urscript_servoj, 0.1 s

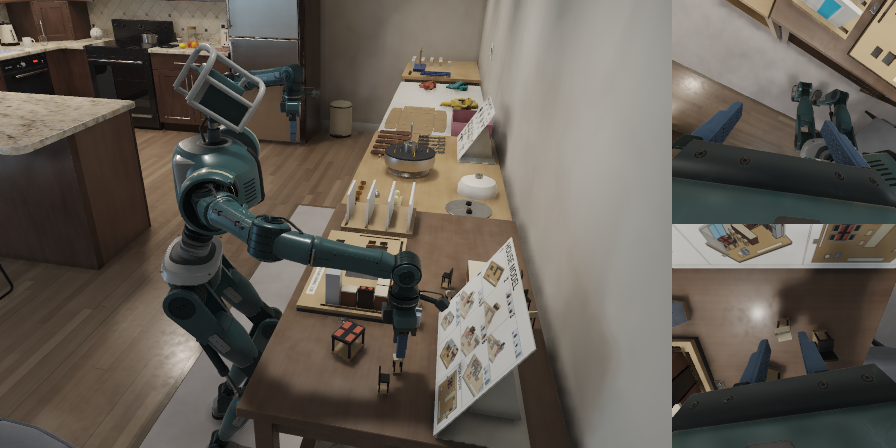R joints 105 60 -120 54 -74 81 -7, 507 -554 83, 0 1 -100, -4 -100 -1, 40. L joints 19 119 17 123 -45 102 -142, 255 330 322, 0 0 -100, 0 -100 0, 110. Torso joints 371. Base. Camera 298 -1438 855, 6 89 -46, 100 -6 1
servoj([1.8400, 1.0478, -2.0943, 0.9429, -1.2835, 1.4210, -0.1260]) # right
rq_move(163) # right
servoj([0.3328, 2.0833, 0.3053, 2.1456, -0.7818, 1.7889, -2.4815]) # left
rq_move(0) # left
set_torso([0.371])
set_base([0.000, 0.000, 0.0000])

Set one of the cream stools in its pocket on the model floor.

servoj([1.7790, 1.0451, -2.0896, 0.9378, -1.2742, 1.3645, -0.1303]) # right
set_base([0.000, 0.000, -0.0003])
